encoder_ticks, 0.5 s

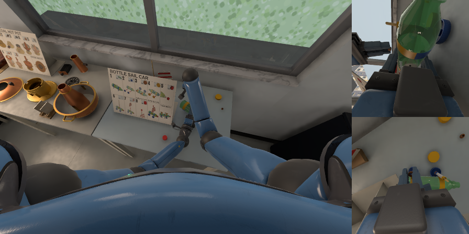R joints -16 27 88 -15 -100 43, 627 -114 141, 30 -17 -94, -51 -86 0, 14. L joints -46 5 67 -116 -31 30, 544 -114 60, 95 -31 -4, -4 3 -100, 61. Torso joints 655. Base. Camera 95 -1 803, 48 -1 -88, -2 -100 0
1863,2352,3048,1881,909,2535,14,1526,2109,2811,729,1695,2386,61,655,0,0,2048

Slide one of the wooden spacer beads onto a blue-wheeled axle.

1833,2337,3075,1853,870,2630,10,1526,2109,2811,729,1695,2386,59,655,0,0,2048
